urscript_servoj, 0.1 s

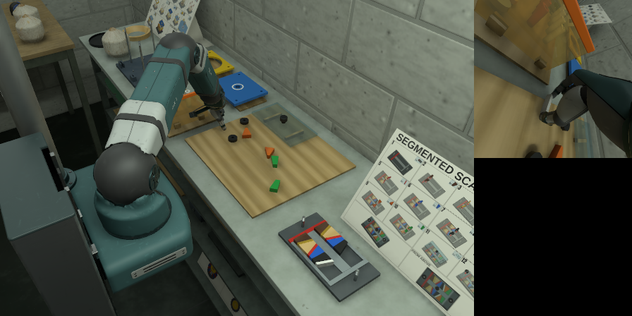R joints -47 71 71 -2 -26, 539 516 28, 26 -11 -96, 38 93 0, 24, tips 15 20 124, 15 73 125, 6 43 67. Torso joints 789. Base. Camera -55 -600 939, 38 65 -65, 86 -52 -2
servoj([-0.8239, 1.2404, 1.2334, -0.0291, -0.4592])
rq_move(192)
set_thumb([0.015, 0.020, 0.124])
set_index([0.015, 0.073, 0.125])
set_middle([0.006, 0.043, 0.067])
set_torso([0.789])
set_base([0.000, 0.000, 0.0000])

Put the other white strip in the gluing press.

servoj([-0.8223, 1.1791, 1.2860, -0.0211, -0.4605])
rq_move(231)
set_thumb([0.016, 0.027, 0.123])
set_index([0.015, 0.066, 0.124])
set_middle([0.006, 0.043, 0.066])
set_base([0.000, 0.000, 0.0006])
